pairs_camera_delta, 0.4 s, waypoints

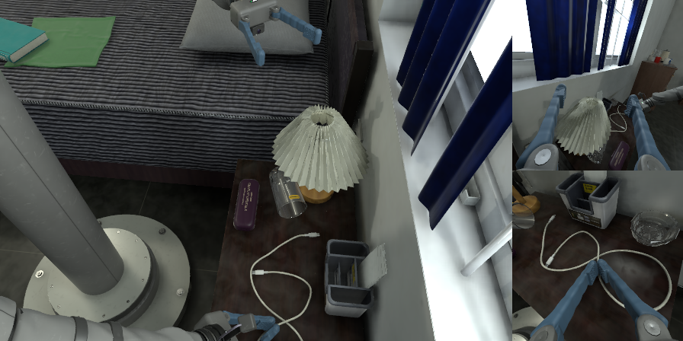R 27 316 752, 64 12 76, 51 67 -54, 0. L 67 -255 767, 52 71 -47, -86 41 -31, 124. Camera 814, 0 -62 -78

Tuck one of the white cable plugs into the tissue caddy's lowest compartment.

R: position x=+33 y=-119 z=-109 rotation rx=+1.4 ry=+5.2 rz=+3.1 grip=+1 | L: position x=+0 y=+0 z=+0
